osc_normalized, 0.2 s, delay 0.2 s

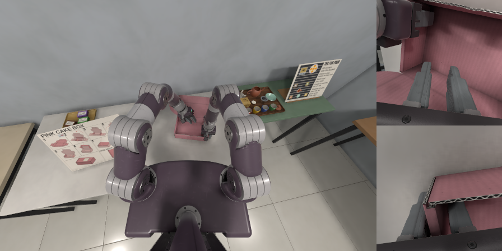R 405 -142 21, -4 -6 -100, 10 99 -6, 27. L 477 -31 123, -7 -49 -87, 8 87 -50, 25. Base. Head 0 60. Camera 10 0 868, 50 0 -87, 0 -100 0

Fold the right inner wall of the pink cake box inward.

[0.057, -0.005, 0.076, 0.026, 0.016, -0.004, 0.44, -0.091, 0.314, 0.134, 0.069, -0.033, 0.067, 0.18, 0.000, 0.000, 0.000, 0.000, 0.000]
